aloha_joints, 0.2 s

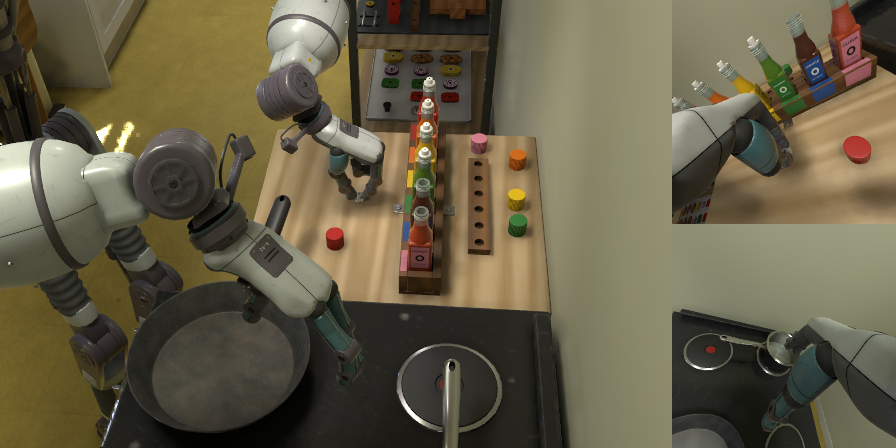R joints 100 49 -84 94 -116 71 -132, 805 -244 325, 0 0 -100, 100 0 0, 119, tips 21 -14 152, 30 130 154, 6 130 155. L joints 72 58 -90 125 28 -89 107, 556 258 35, 1 0 -100, -82 -57 0, 0, tips 22 -43 153, 24 -71 155, 9 -55 84. Torso joints 555. Base. Camera 1191 -673 1084, -42 56 -71, 83 55 -5
[1.251, 1.020, -1.568, 2.182, 0.483, -1.562, 1.876, 0.00, 0.022, -0.043, 0.153, 0.024, -0.071, 0.155, 0.009, -0.055, 0.084, 1.753, 0.861, -1.458, 1.648, -2.026, 1.236, -2.301, 1.00, 0.021, -0.014, 0.152, 0.030, 0.130, 0.154, 0.006, 0.130, 0.155, 0.555, 0.000, 0.000, 0.000]

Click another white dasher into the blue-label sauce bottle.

[1.257, 1.023, -1.561, 2.188, 0.493, -1.569, 1.870, 0.00, 0.023, -0.049, 0.151, 0.025, -0.065, 0.153, 0.009, -0.055, 0.081, 1.752, 0.861, -1.458, 1.647, -2.026, 1.236, -2.301, 1.00, 0.021, -0.014, 0.152, 0.030, 0.130, 0.154, 0.006, 0.130, 0.155, 0.555, 0.000, 0.000, 0.000]
